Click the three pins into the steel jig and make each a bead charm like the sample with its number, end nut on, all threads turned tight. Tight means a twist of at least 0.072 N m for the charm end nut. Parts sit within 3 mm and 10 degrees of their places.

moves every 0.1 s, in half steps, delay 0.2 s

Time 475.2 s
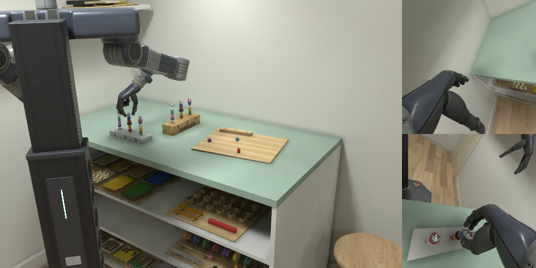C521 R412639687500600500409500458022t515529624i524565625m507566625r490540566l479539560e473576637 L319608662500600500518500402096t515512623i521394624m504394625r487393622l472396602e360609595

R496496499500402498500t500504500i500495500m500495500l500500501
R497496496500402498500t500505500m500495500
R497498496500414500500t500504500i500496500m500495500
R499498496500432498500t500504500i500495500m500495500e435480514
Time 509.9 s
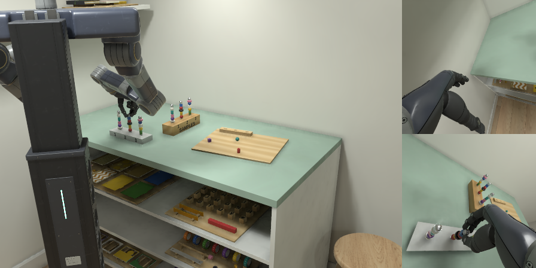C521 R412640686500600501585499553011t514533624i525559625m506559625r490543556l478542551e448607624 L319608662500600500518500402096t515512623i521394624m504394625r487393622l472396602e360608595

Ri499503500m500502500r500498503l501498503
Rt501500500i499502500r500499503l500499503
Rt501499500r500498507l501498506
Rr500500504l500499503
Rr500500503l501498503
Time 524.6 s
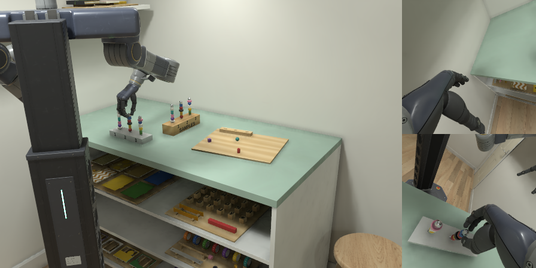C521 R411639687499600500426500433019t515529624i524564625m506564625r490541565l479539559e463579641 L319608662500600500518500402096t515512623i521394624m504394625r487393622l472396602e360609595

Rt500505500i500494500m500494500
Rt500504500m500495500
R499498496t500499500m500494500
Rt501503499i499497499m500498499
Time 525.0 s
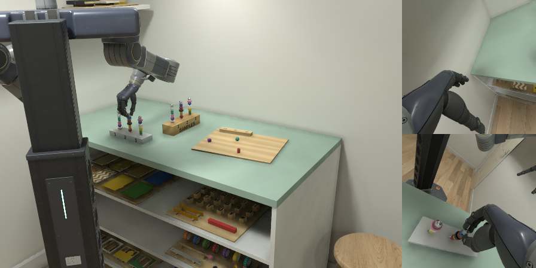C521 R412639687499600500426500433010t515534624i524559626m506558626r490540566l479539559e463579641 L319608662500600500518500402096t515512623i521394624m504394625r487393622l472396602e360609595

Rt502513496i498494498m500495497r500500498l500500499
Rt503522492i498491496m500493495r500500497l500500497
R500498498t503525490i498489495m499490494
Rt503523491m499489494r500500497l501500497
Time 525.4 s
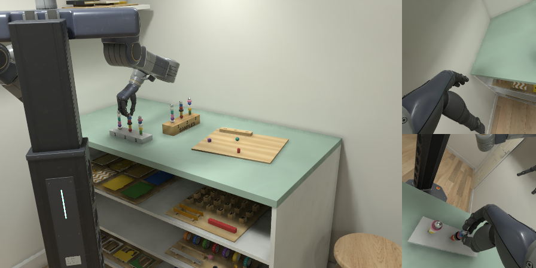C521 R411639687499600500426500433008t515533625i524557626m506556626r490540565l479539559e463579640 L319608662500600500518500402096t515512623i521394624m504394625r487393622l472396602e360609595

Rm499488494r500500497
Ri497489496l501501498
Rr500500497l500500498
hold
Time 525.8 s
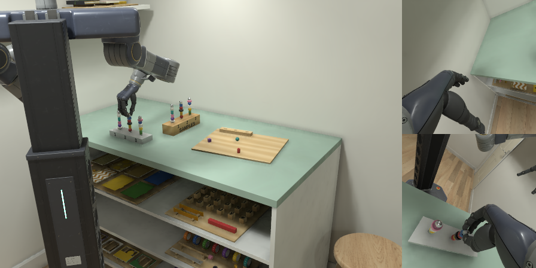C521 R412639687499600500426500433006t513536624i524556625m506557626r490540561l479539556e463579640 L319608662500600500518500402096t515512623i521394624m504394625r487393622l472396602e360609595

Rt505522492r500501497l500500498
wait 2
Rr499501499l500501499
hold
R500496498
Rm499487494r500501499l500501499
hold
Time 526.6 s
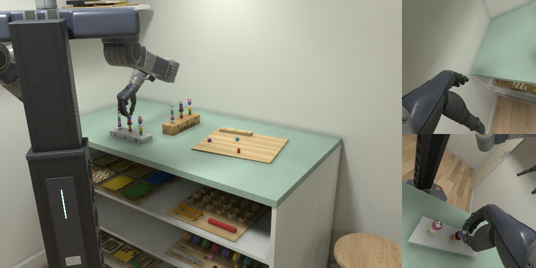C521 R412639687499600500426500433006t513536624i524557625m506557626r490541557l478541552e463579640 L319608662500600500518500402096t515512623i521394624m504394625r487393622l472396602e360609595

hold
R500496498502524498500
R499498496502548498500
R501498496500556500500e547520463
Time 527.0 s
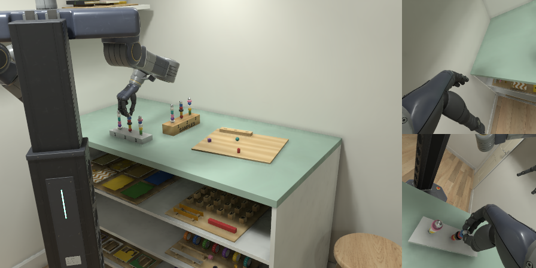C521 R412639687500600500424500435006t513536624i524557626m505557626r490542556l478542551e463579641 L319608662500600500518500402096t515512623i521394624m504394625r487393622l472396602e360609595

R501498496500558500500t508522492m500487493r500501500
R499498496500558500500
R499498496502556500500
R499498496502556500500t508522491m499485492e532518457
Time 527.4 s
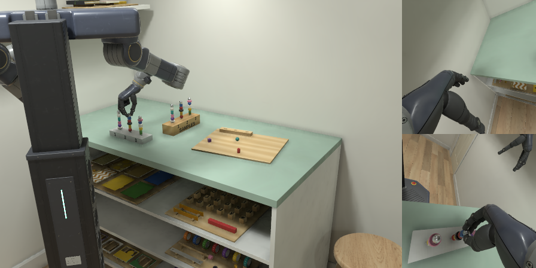C521 R412639687500600500404500473006t512536624i524556625m506558626r490542556l478542551e473584633 L319608662500600500518500402096t515512623i521394624m504394625r487393622l472396602e360609595

R498498498500554500500
R498498498500534500500
Rt508522491m500490494
hold
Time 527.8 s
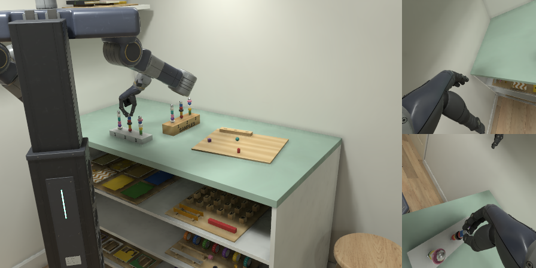C521 R412639687500600500401500512004t514537624i524556626m505554625r490543556l478542551e480588623 L319608662500600500518500402096t515512623i521394624m504394625r487393622l472396602e360608595

Rt506521492i497487495m500491495
hold
hold
Rt503515495i498490496m500494497
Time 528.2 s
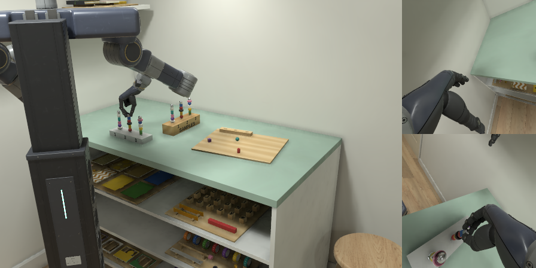C521 R412639687500600500401500514004t516537624i524558626m505553624r490543556l478542551e481589622 L319608662500600500518500402096t515512623i521394624m504394625r487393622l472396602e360608595

Rt501504499i499497499m500498499
Rt500499500i500501500m500501500
Rt500498500i499502500m500502500
Rt500497500i499503500m500503500
Rt500496500i500505500m500505500
Rt500496499i500504499m501507500r500498504l500500503
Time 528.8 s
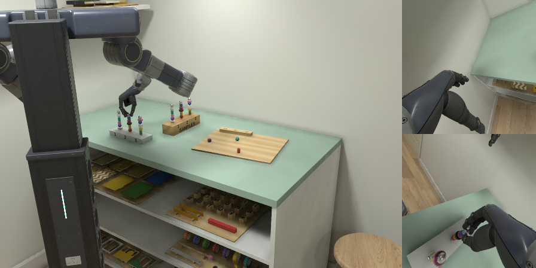C521 R412639687500600500401500514008t516534624i525560626m505555625r490543556l478542551e481589622 L319608662500600500518500402096t515512623i521394624m504394625r487393622l472396602e360608595

Rt500498500m501506501r500499504l500499503
Ri499500500r500498507l501498506
Rl500499503
Rr500499505l500500503
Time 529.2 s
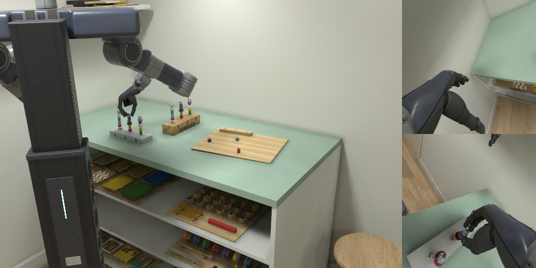C521 R412639686500600500401500514018t515530624i524564625m506563625r490541560l478541554e481589622 L319608662500600500518500402096t515512623i521394624m504394625r487393622l472396602e360608595

Rr500500502l500500502
Rr500500502
hold
hold
Rt500498500i500501500m500502500l501499501
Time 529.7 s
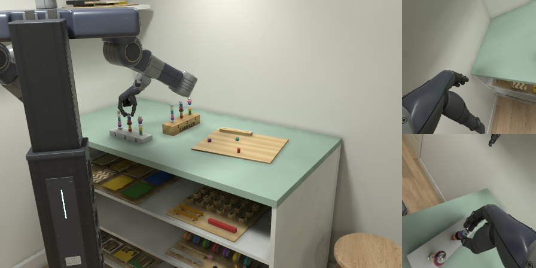C521 R412639687500600500401500514018t515531624i524564626m506563625r490540566l478540558e481589622 L319608662500600500518500402096t515512623i521394624m504394625r487393622l472396602e360608595

hold
Rt500505500i500494500m500495500
Rt500505500m500495500
Rt500505500i500493500m500494500
Rt499504500i500493499m500494500
Rt500499500i500498499
Rt500501499i500497499m500499499
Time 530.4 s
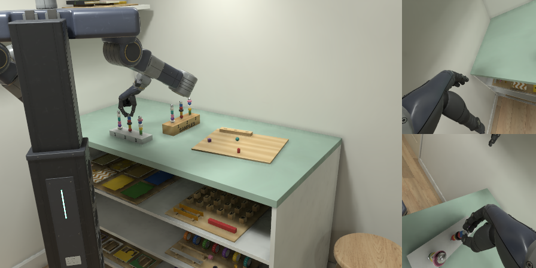C521 R412639687500600500401500514011t515533624i524559626m506559626r490540566l479539559e481589622 L319608662500600500518500402096t515512623i521394624m504394625r487393622l472396602e360608595

Rt501511496i499494498m500497497r500500499l500500499
Rt502520493i498491497m500493496r500500497l500500497
Rt502518494l501500497
Ri498491497r500500497
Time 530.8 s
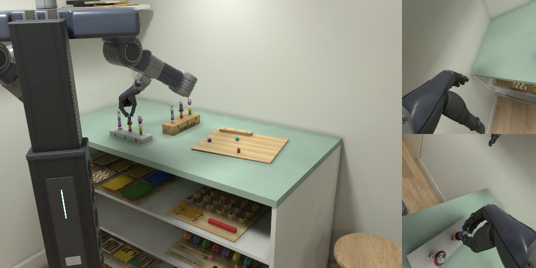C521 R412639687500600500401500514007t515534624i524556626m506557625r490540566l479539559e481589622 L319608662500600500518500402096t515512623i521394624m504394625r487393622l472396602e360608595

Rr500500497l501501498
Rr500500497l500500498
Rr500500497l500500498
Rr500500497l500500498
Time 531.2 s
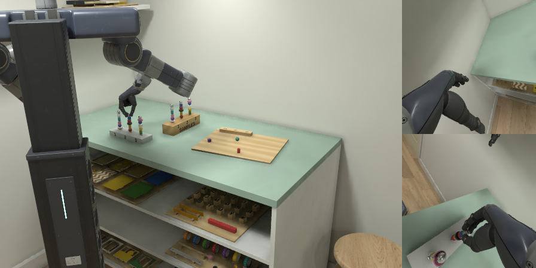C521 R412639687500600500401500514006t515535624i525555626m507556625r490540562l479540555e481589622 L319608662500600500518500402096t515512623i521394624m504394625r487393622l472396602e360608595

hold
Rm499493497r500501498l500501498
hold
R500498498500506500500
R500498498500526500500r499501499l500501499
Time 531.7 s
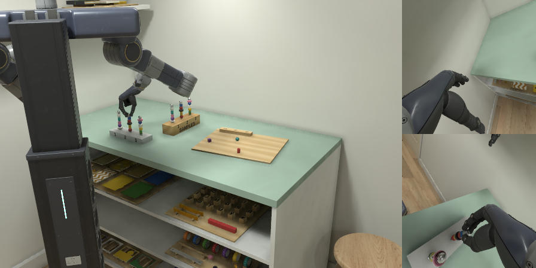C521 R412639687500600500401500514006t515535624i525555626m506556625r491540558l479540552e481589622 L319608662500600500518500402096t515512623i521394624m504394625r487393622l472396602e360608595

R500498498500546500500
R499498496500556500500e518508471
R499498496500558500500t504516495r500501499l500501499
R500498498502556500500
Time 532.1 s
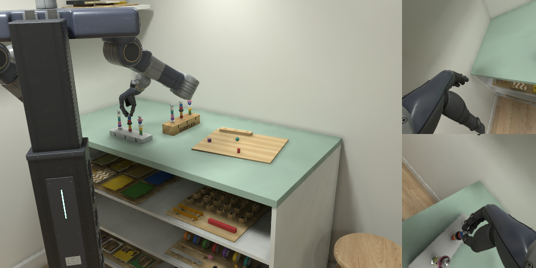C521 R412639687500600500407500538005t513536624i525555626m506556625r490541557l478541551e482591618 L319608662500600500518500402096t515512623i521394624m504394625r487393622l472396602e360608595

R498498498502556500500
R498498498500558500500t506515495m500491496r500501499
R498498498500552500500
R500498498500530500500t507516495m499490495
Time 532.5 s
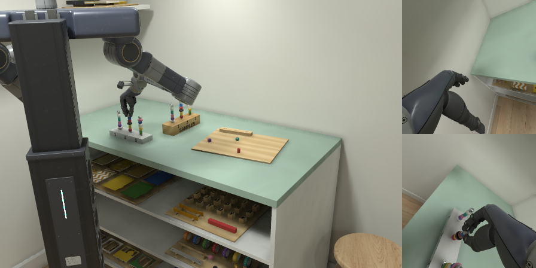C521 R412639686500600501432500573005t512536624i525554625m506558626r490542556l478542551e484594612 L319608662500600500518500402096t515512623i521394624m504394625r487393622l472396602e360608595

R500498498500510500500t507517494i497492497
R500498498t508518493m499489494
Rt508520492i497491496m500488494
Rt506515495i498493497m500491496
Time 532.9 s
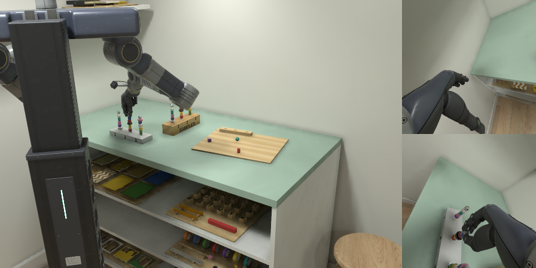C521 R412639686500600500447499585005t513536624i524554625m505558625r490543556l478542550e482598610 L319608662500600500518500402096t515512623i521394624m504394625r487393622l472396602e360608595

Rt500504499i499498499m500497499
Rt496499500i500502500m499501500
Rt496497500i501503501m500502500
Rt497497499i501504500m500503499
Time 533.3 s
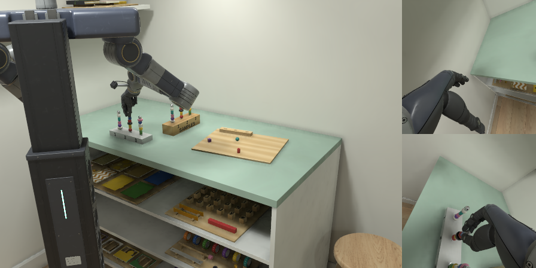C521 R412639686500600500447500585006t516535624i524554625m506559626r490543556l478542550e482598610 L319608662500600500518500402096t515512623i521394624m504394625r487393622l472396602e360608595

Rt499496500i500506500m500504500r500500501
Rt500496500i499507500r500497503l500499501
Rt501498500m500502500r500498506l501498505
Rt502500500r500499504l501497505
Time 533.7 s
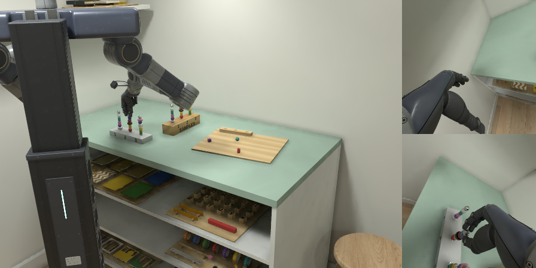C521 R412639686500600500447500585015t513531624i524559625m505563626r490542556l478542550e482598610 L319608662500600500518500402096t515512623i521394624m504394625r487393622l472396602e360608595

Rm501500500r500500506l501498506
hold
Rr500500504l500500503
hold
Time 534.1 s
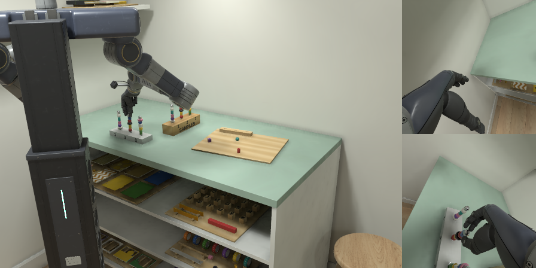C521 R412639686500600500447500585018t515531624i524563626m506564626r490540563l479539557e482598610 L319608662500600500518500402096t515512623i521394624m504394625r487393622l472396602e360608595

Rl500500501
Rl500500501
hold
R497500496
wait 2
R500496498t500499501i500501500m500501500
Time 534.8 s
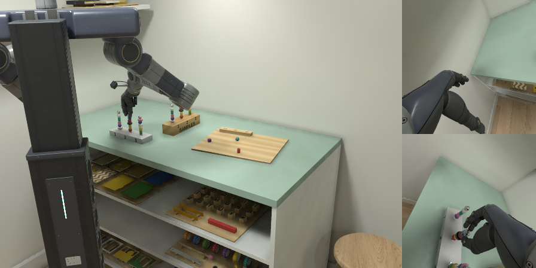C521 R412640686500600500447500585018t515531624i524563626m506564626r490540566l478539560e482598610 L319608662500600500518500402096t515512623i521394624m504394625r487393622l472396602e360608595

R500480498t500498501
R500464498502500498500i500501500
R497470496511504494500t500499500e505492505
R497482494523508489500
R497490492529510488500
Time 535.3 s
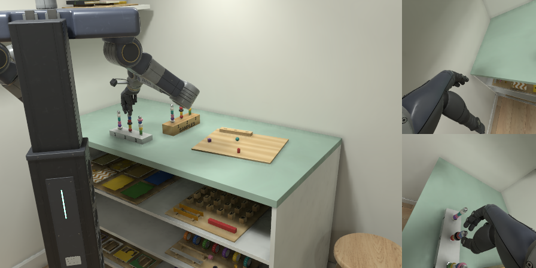C521 R412636686500600501447500585020t515529625i524564626m506564626r490540566l478539560e482597611 L319608662500600500518500402096t515512623i521394624m504394625r487393622l472396602e360608595

R497492492530510487500
R497494492530512485500
R495494495530512485500
R495494495530510487500
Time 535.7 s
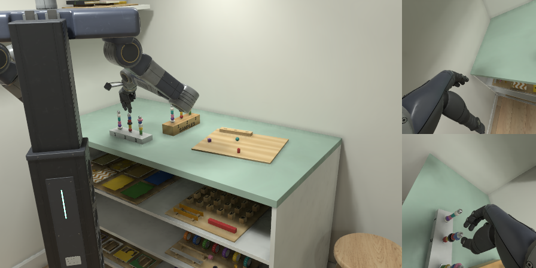C521 R412633686510597520452487587021t515529625i524564626m506565626r490540566l478539560e481601607 L319608662500600500518500402096t515512623i521394624m504394625r487393622l472396602e360608595

R497494492530510485500
R495496493530510485500e478526475
R495496493530510485500
R497498490530510485500
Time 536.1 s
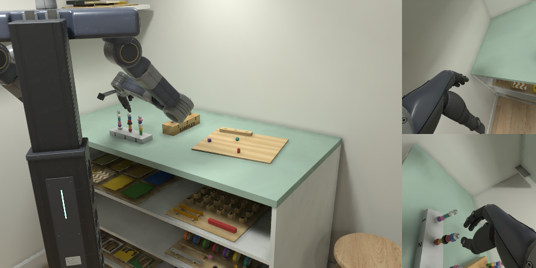C521 R412632686522589540458471586021t515529625i524564626m506565626r490540566l478539560e476608600 L319608662500600500518500402096t515512623i521394624m504394625r487393622l472396602e360608595

R497498490530512485500
R495498491530512485500
R495500491530510487500
R495500491530510487500
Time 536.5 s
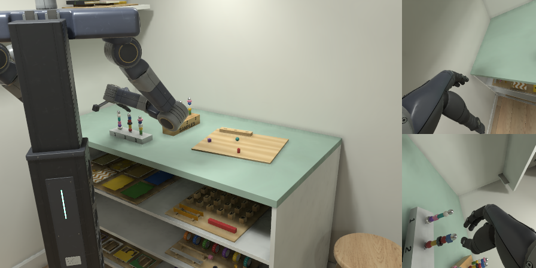C521 R411631685535575557461457581021t515529625i524564626m506565626r490540566l478539560e471613594 L319608662500600500518500402096t515512623i521394624m504394625r487393622l472396602e360608595

R495500491530510485500
R495500493530510485500
R495498493529510488500
R495498493517506491500
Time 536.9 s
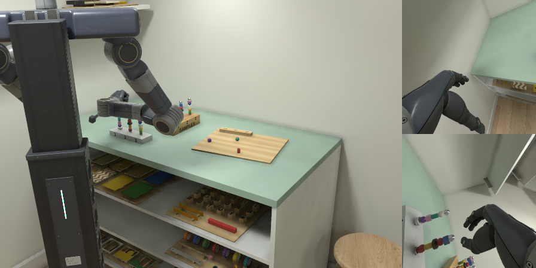C521 R410630684546556569462443572021t515529625i524564626m506565626r490540566l478539560e467616593 L319608662500600500518500402096t515512623i521394624m504394625r487393622l472396602e360608595

hold
hold
hold
hold
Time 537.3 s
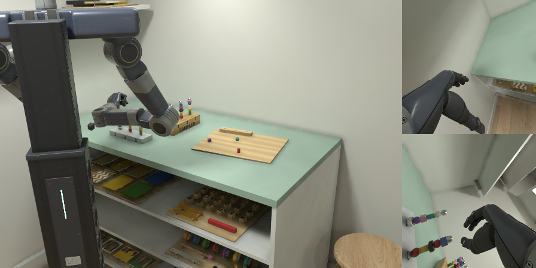C521 R410630683552543573461436566021t515529625i524564626m506565626r490540566l478539560e464617593 L319608662500600500518500402096t515512623i521394624m504394625r487393622l472396602e360608595

hold
R502498500
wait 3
R497498505487494506500t500498500i500502500m500502500
R492496511473488510500
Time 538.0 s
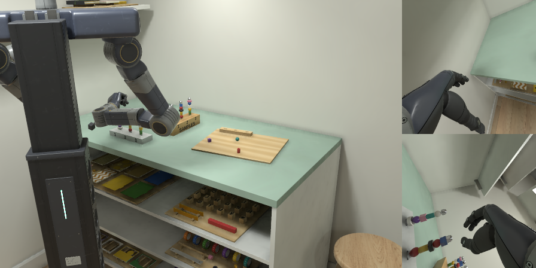C521 R410630683552544573461436566021t515529625i524564626m506565626r490540566l478539560e464617593 L319608662500600500518500402096t515512623i521394624m504394625r487393622l472396602e360608595

R490494512469486511500i500502500
R489496510471486510500
R490496512471486512500
R490494514470486513500
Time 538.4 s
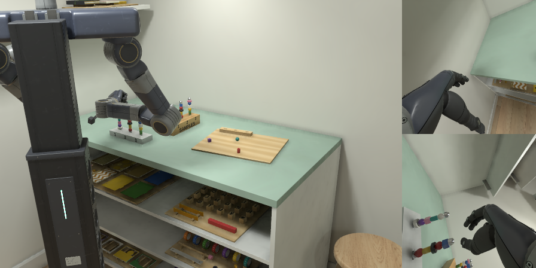C521 R408630685545558568460445573024t515527625i524566626m506566626r490540566l478539560e466616593 L319608662500600500518500402096t515512623i521394624m504394625r487393622l472396602e360608595

R490494514470486513500
R488496512470486513500
R488496512469486511500
R490498514469486511500
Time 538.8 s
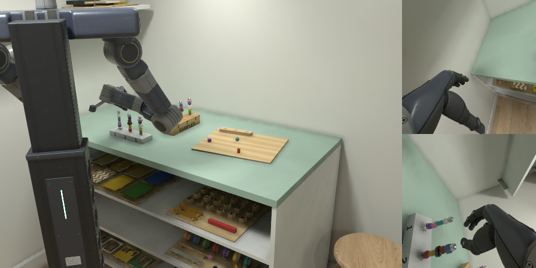C521 R406630688532576557456459580025t515527625i524567626m506566626r490540566l478539560e466615596 L319608662500600500518500402096t515512623i521394624m504394625r487393622l472396602e360608595

R490498514470486513500
R490498514470486513500
R490498514470486513500
R488498514470486513500
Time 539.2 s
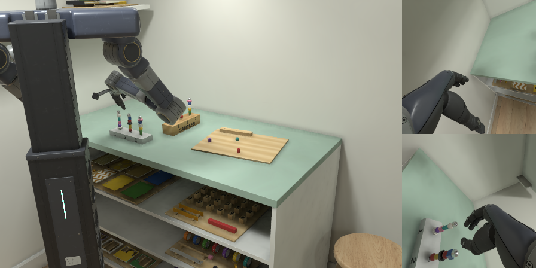C521 R403630691520590540450475583025t515527625i524567626m506566626r490540566l478539560e470609607 L319608662500600500518500402096t515512623i521394624m504394625r487393622l472396602e360609595

R488498514470486513500
R488498514470486513500e507458546
R488498514470486513500e503460544
R490496512473486512500e496468539
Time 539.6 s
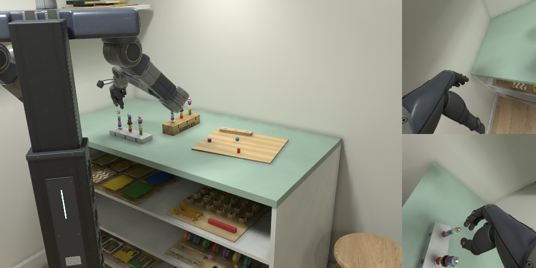C521 R400630694508598519443489581025t515527625i524567626m506566626r490540566l478539560e472601618 L319608662500600500518500402096t515512623i521394624m504394625r487393622l472396602e360609595

R493496505483492507500
R496498501494498503500
hold
hold
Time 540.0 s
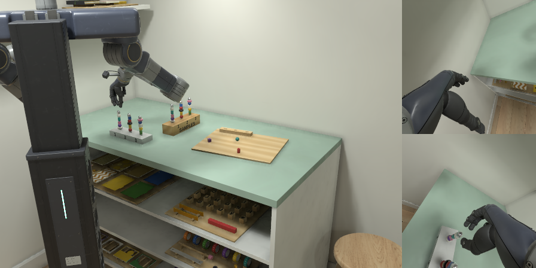C521 R398630696500600500436500577025t515527625i524567626m506566626r490540566l478539560e472594625 L319608662500600500518500402096t515512623i521394624m504394625r487393622l472396602e360609595

R500502498500484500500
R500506498500470500500
R502506500502466500500
R500508498502464500500
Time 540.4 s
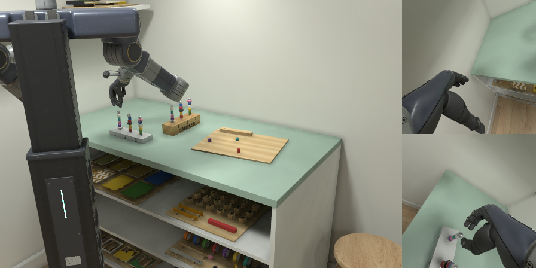C521 R398630696500600500432500573025t515527625i524567626m506566626r490540566l478539560e472594626 L319608662500600500518500402096t515512623i521394624m504394625r487393622l472396602e360609595

R500506498500464500500
R500506498500464500500
R498506498500464500500
R498506498500464500500e489484520
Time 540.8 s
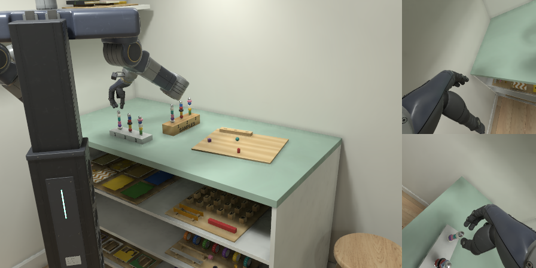C521 R398632697500600500415500553025t515527625i524567626m506566626r490540566l478539560e472592627 L319608662500600500518500402096t515512623i521394624m504394625r487393622l472396602e360609595

R499508496500464500500
R499508496500464500500
R500506498500464500500
R500508498500466498500
